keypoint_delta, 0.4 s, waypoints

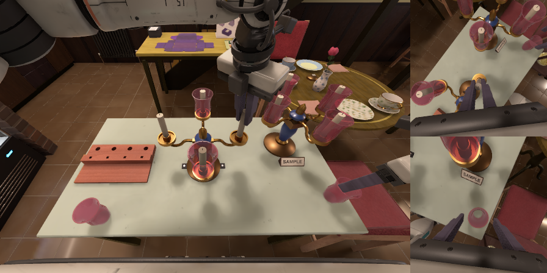R 454 426 177, -4 99 14, 96 0 26, 87. L 108 281 304, 15 98 15, 71 0 -71, 16. Base. Head 0 50. Camera 553, 0 77 64, 100 0 0

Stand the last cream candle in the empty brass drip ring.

R500500500 L501509500487500511509499489 B500500500
